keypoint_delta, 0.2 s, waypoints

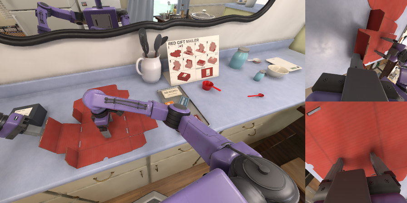R -229 537 327, 0 100 0, -14 0 99, 85. L -463 456 251, 53 83 17, 79 -56 25, 0. Base. Camera 551, 0 72 69, 100 0 0

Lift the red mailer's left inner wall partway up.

R500515500500500496500500505 L546470518502500500494504497 B500500500
